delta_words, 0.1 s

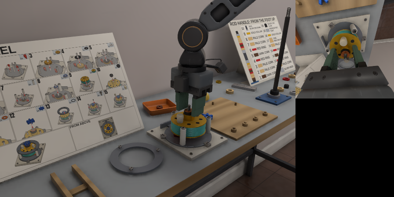R 108 277 641, 0 100 0, 66 0 -75, 41. Base. Camera 1119, 0 36 93, 100 1 0

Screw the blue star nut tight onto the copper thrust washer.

R right 23 up 18 away 34 ccw 9 open 4 B500500500
